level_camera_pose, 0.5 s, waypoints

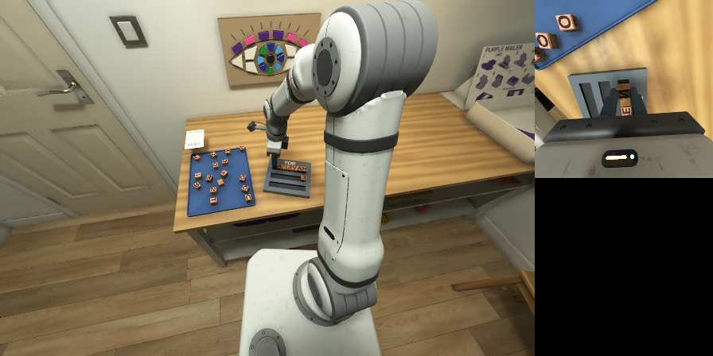R 31 552 500, 1 100 0, 17 -1 99, 23. Camera 620, 0 80 59, 100 0 0
R508638375501600500517499599023

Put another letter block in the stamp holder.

R508644375501600500517499599000
